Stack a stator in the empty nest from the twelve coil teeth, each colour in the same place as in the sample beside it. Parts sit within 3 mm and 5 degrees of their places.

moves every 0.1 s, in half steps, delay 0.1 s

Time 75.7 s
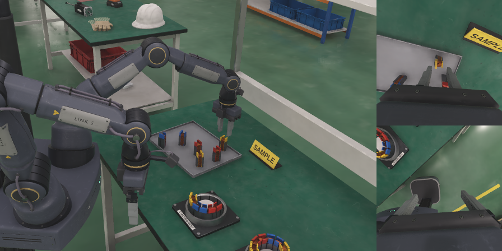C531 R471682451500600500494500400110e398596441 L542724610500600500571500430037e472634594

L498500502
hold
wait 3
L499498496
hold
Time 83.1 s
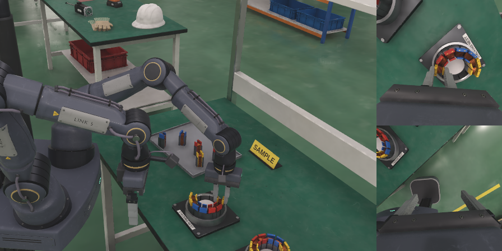C531 R471682450500600500494500400110e397596441 L532729512500600501403500526023e477639559

L498510502
hold
hold
L498502502500500500514
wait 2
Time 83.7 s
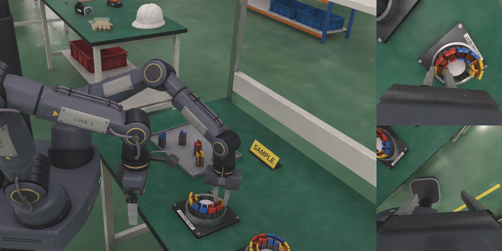C531 R471682450500600500494500400110e397596441 L532731512500600500403500526023e478640559

hold
hold
hold
L498494500
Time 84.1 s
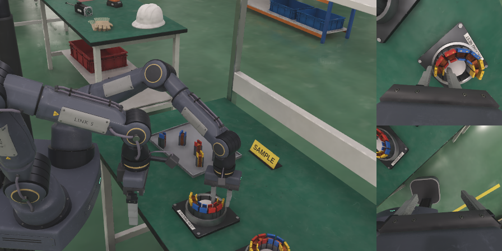C531 R471682450500600500494500400110e397597441 L532732512500600501403500526037e478640559

L498482500
L498468502
L497450506500498498500
L496442516500496500500
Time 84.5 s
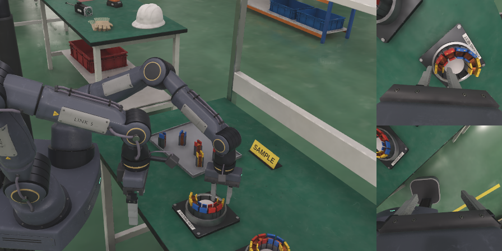C531 R471682450500600500494500400110e397596441 L531728512500600501403500526037e477638559

L487456547500488500500
L478480582500480500500
L472494613500474500500
L469498635500468500500
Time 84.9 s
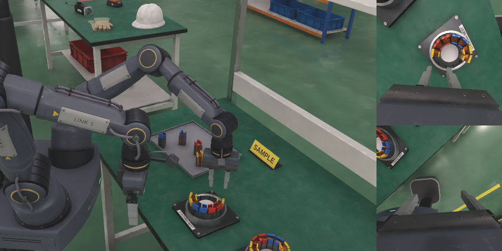C531 R471682450500600500494500400110e397596441 L529720524501600501401501516037e473630566

L466500643500466502500
L464498642498466502500
L464500640498466500500
L467502635500468500500
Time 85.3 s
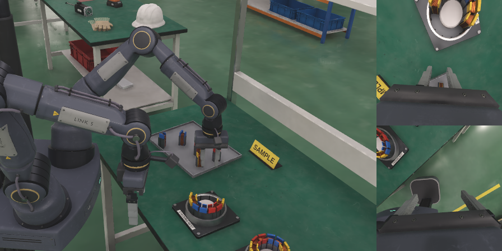C531 R471682451500600500494500400110e397596441 L523720553500600500400500491037e465621584

L470510627502470502500
L472516613500472502500
L479518578500480500500
L488512543500490500500
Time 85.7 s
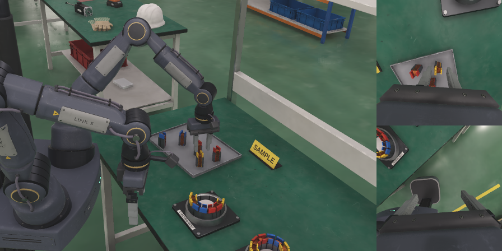C531 R471682451500600500494500400110e398596441 L517723579500600499405500470037e457618596

L496506516
L497500504
hold
hold
hold
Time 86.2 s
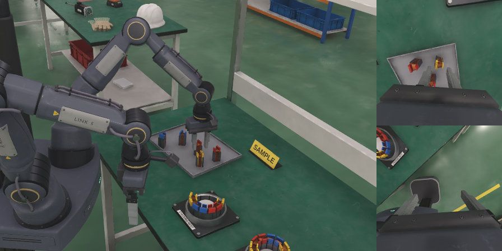C531 R471682451500600500494500400110e398596441 L516724582500600500405500468037e456618599

hold
hold
L500500498
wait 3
L498506500
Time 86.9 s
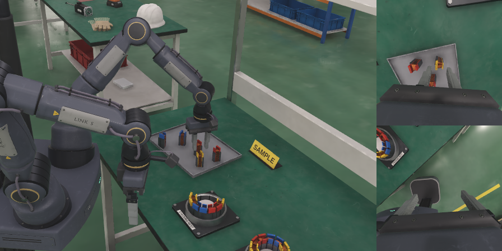C531 R471682451500600500494500400110e398596441 L517725582500600500405500468037e457618598

L498518502502498500500
L498530502
L498532500
L498528500
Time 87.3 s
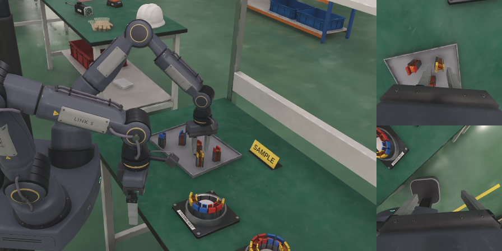C531 R471682451500600500494500400110e398596441 L517729582500600500406500467037e459620598

L498520502
hold
hold
L498498500
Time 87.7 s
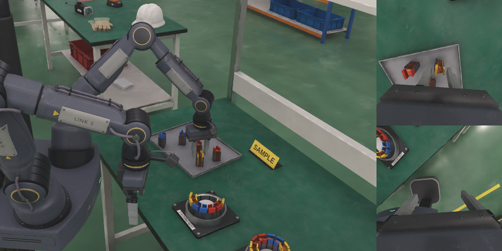C531 R471682451500600500494500400110e398596441 L517733582500600500406500467037e461622598

hold
L498498500500500500463
hold
hold
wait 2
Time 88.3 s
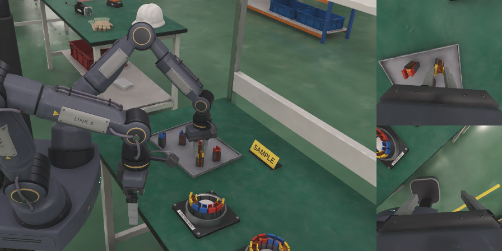C531 R471682451500600500494500400110e398596441 L517733582500600500406500467023e461622598

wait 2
L498488500
L498470500
L501434496
L501406490
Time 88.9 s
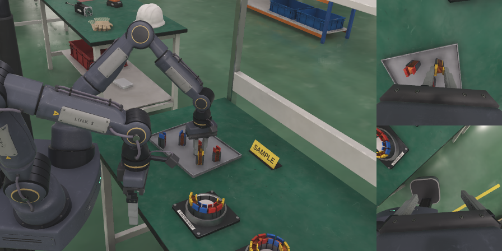C531 R471682451500600500494500400110e398597441 L517729582499600501406500467023e459620598

L507404465
L516422434500502500500
L524456402500504500500
L529482383500504500500
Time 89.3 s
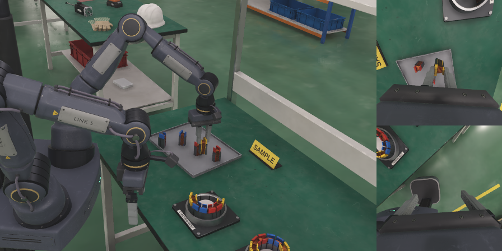C531 R470682451500600500494500400110e397596441 L519711573500600501405500468023e454614595

L530496371500504500500
L533496367500504498500
L532498371500504498500
L532500371498504500500
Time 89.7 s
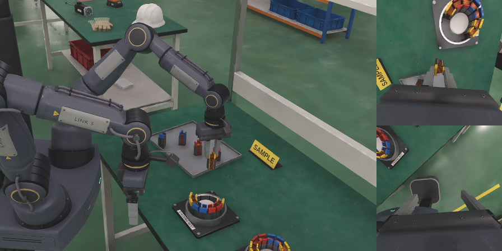C531 R471682451500600500494500400110e398596441 L525711546500600501404500470023e462618582

L530508377498504500500
L525514394
L517514426500502498500
L510510461
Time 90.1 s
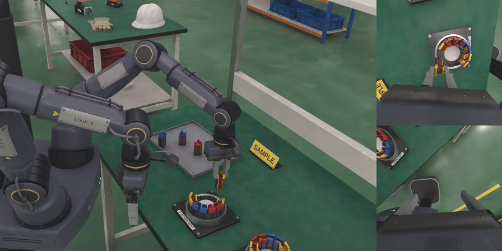C531 R471682450500600500494500400110e397596441 L531713522499600501404500473023e470626565

L502504486
hold
hold
hold
hold
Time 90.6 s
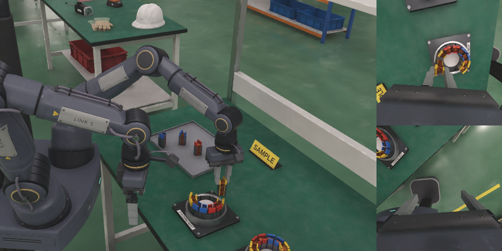C531 R471682450500600500494500400110e397596441 L532714518500600501404500473023e472629561

hold
L499496506
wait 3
L496508499500502500500
L496520499
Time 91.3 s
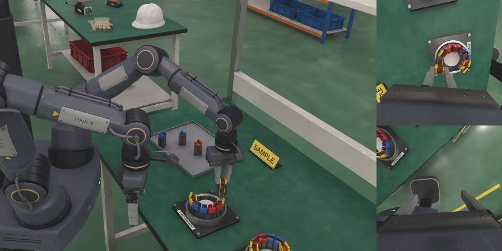C531 R471682450500600500494500400110e397596441 L532714519500600501404500473023e472629562

L496530499
L496532499
L496530497
L496526497
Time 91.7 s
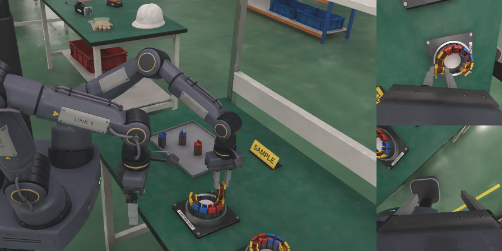C531 R471682450500600500494500400110e397596441 L531720518500600501403500474023e473631561

L496522499
L496520501
L498518502
L498520502
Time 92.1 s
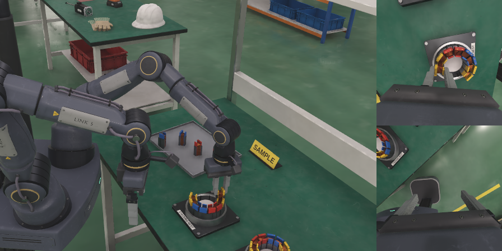C531 R471682450500600500494500400110e397596441 L531725518500600501404500474023e474633560

L498518502
L498518500
L500514500
L500510502
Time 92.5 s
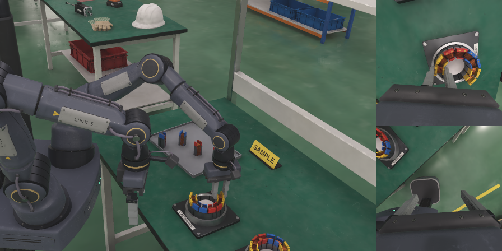C531 R471682450500600500494500400110e397596441 L531730518500600501404500474023e475635560

hold
hold
L498498502
hold
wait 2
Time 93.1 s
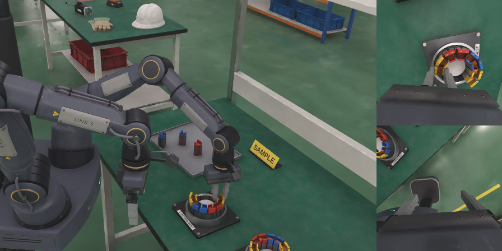C531 R471682450500600500494500400110e397596441 L531731518500600501404500474023e476636560

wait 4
L498498502500500500514
hold
hold
hold
L498496500
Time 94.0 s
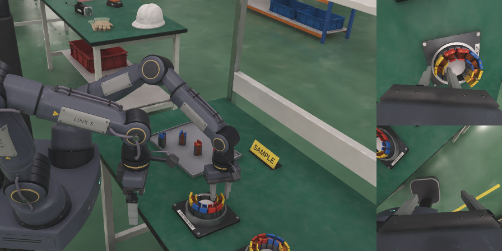C531 R471682450500600500494500400110e397596441 L531731518500600501403500474037e476636560

L498486500
L498470502
L497450504
L497442510
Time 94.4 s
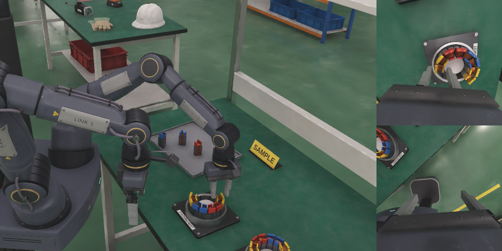C531 R471682450500600500494500400110e397596441 L531727518500600501404500474037e475634560

L492458529500496500500
L486484557500492502500
L481496588500488500500
L476498610500486500500
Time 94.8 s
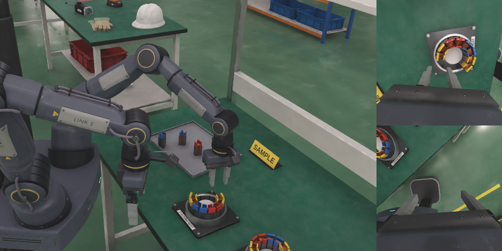C531 R471682450500600500494500400110e397596441 L530720526499600501405500470037e472629565

L473498621500484500500
L472500623498484500500
L473500619500484500500
L473498621500484500500
